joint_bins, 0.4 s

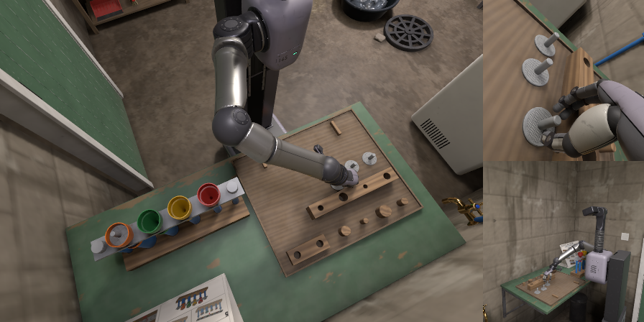R joints 100 34 53 94 -70 -23 -19, 517 -15 47, 0 0 -100, 46 89 0, 27, tips 12 20 104, 20 59 106, 6 59 105, -8 34 55. Torso joints 813. Base. Camera 574 -400 869, -33 15 -93, 49 87 -3

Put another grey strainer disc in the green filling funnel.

128 128 128 128 128 128 128 42 128 134 128 128 120 127 128 122 128 128 128 128 128 128 128 128
